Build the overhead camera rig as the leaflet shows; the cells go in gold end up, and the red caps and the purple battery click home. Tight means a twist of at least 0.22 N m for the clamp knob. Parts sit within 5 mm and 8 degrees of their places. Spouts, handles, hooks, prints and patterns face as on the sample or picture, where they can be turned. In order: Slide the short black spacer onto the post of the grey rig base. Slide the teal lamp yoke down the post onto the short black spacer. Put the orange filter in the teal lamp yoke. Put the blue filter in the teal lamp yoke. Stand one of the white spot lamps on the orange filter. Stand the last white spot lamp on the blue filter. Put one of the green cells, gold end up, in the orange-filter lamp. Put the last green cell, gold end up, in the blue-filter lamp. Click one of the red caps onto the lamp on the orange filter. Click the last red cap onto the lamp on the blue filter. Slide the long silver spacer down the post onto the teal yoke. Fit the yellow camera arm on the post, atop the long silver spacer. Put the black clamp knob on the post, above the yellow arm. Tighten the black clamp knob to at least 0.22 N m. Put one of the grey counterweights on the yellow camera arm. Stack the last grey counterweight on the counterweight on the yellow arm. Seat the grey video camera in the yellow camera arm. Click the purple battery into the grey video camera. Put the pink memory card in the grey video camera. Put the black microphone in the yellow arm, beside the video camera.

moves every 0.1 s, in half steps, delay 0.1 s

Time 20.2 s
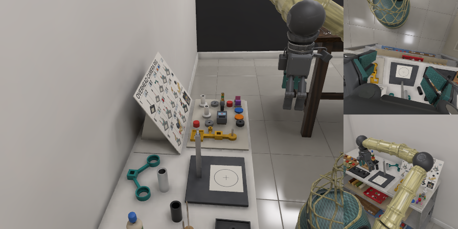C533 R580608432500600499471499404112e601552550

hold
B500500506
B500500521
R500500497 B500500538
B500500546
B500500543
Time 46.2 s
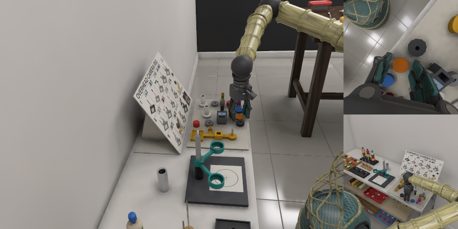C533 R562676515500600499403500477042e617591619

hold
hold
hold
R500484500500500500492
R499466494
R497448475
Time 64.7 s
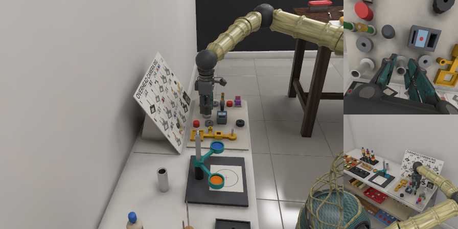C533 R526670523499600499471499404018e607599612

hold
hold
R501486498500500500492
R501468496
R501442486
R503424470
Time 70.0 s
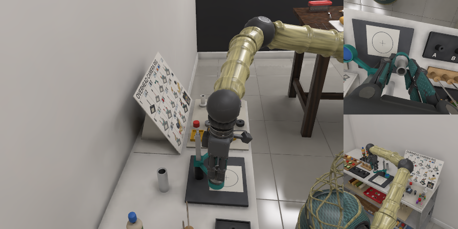C533 R523651407494600503471501404033e575586515

hold
R502486501
R503468500
R503450500
R504440505500500500503
R504444528
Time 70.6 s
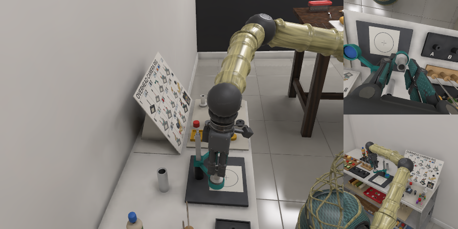C533 R523644407494600503471501404033e576582515

R507458553
R511484581498500499500
R513502598
R513512605500500497500
R515514606
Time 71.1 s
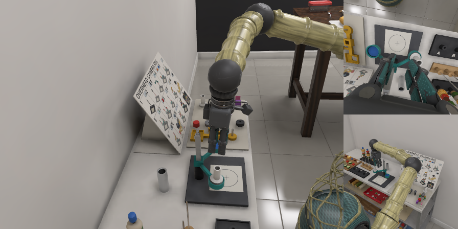C533 R526638426494600502471500404036e578578537

R515516606500500497500
R513514608
R512514610500500497500
R511514608
R508516609e527518596
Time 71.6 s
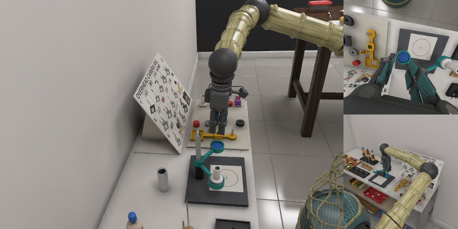C533 R530641454495600501471499404036e584579565

R506516608500500497500
R505514606
R502514607
R500514606500500497500
R499514607
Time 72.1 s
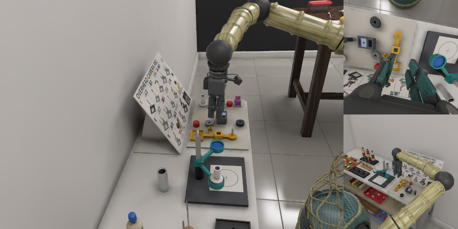C533 R531645483496600500471499404036e594584590

R496514608
R495514606501500498500e542522567
R492514607e543526565
R489514607500500497500
R487512606
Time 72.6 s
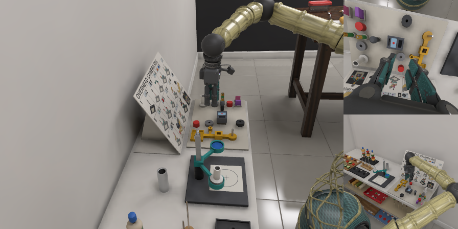C533 R530649512497600499471499404036e607590609

R486514605501500498500
R484514604501500498500
R484514601
R485518586
R486522565e519520522
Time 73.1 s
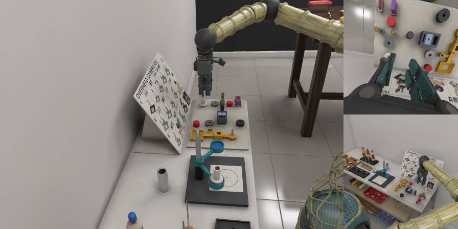C533 R526653541499600499471498404036e618594621

R491522536e507516510
R498518513e500510503
R501508498e500508503
Re497502498
hold
